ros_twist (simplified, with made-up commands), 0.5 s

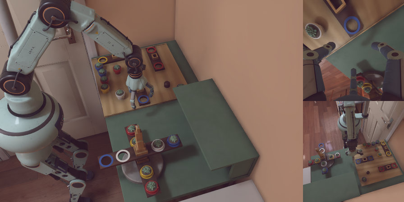R 467 3 110, 1 0 -100, 58 -82 0, 99, tips 0 -58 147, 50 29 147, -50 29 147. Base. Camera 473 -900 1130, 4 65 -76, 99 -11 -4

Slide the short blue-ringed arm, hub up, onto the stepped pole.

twist: {linear: {x: -0.072, y: 0.198, z: -0.058}, angular: {x: -0.01, y: 0.00, z: 0.14}}
gripper: {position: 0.100}
thumb: {thumb_x: 0.000, thumb_y: 0.000, thumb_z: 0.000}
index: {index_x: 0.000, index_y: 0.000, index_z: 0.000}
middle: {middle_x: 0.000, middle_y: 0.000, middle_z: 0.000}
cmd_vel: {linear: {x: 0.000, y: 0.000}, angular: {z: 0.000}}
